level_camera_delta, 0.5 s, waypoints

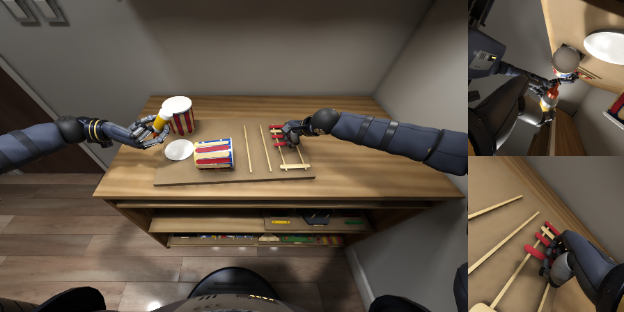R 214 495 482, -1 100 2, -21 -3 98, 0, tips 18 37 104, 19 57 106, 6 43 71, -10 40 63, -21 39 57. L -216 328 399, 77 -15 62, -63 -38 68, 29, tips 15 -23 125, 24 -67 125, 6 -69 126, -10 -43 55, -22 -42 50. Base. Head 1 50. Camera 521, 0 77 64, 100 0 0

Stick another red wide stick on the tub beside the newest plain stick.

R488466495500501499500t499504502i500494502m500500503r500500503l500500502 L500500499500500500486t500490498i499505499m500505499r500500500l500500500 E499500
